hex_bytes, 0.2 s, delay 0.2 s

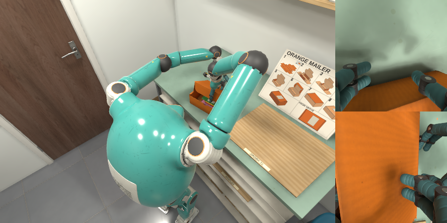R 182 855 866, 15 93 32, 64 -34 69, 75, tips 0 -70 148, 12 21 146, -12 23 146. L 240 917 966, 26 95 -17, 57 -29 -77, 60, tips 0 39 146, 12 -37 147, -12 -38 146. Base. Camera 979, -9 75 65, 99 12 0

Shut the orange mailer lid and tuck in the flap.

8008008008008008006F98007B27E280083B81480083C815800800800800800800850800800800800800800800800800800800800
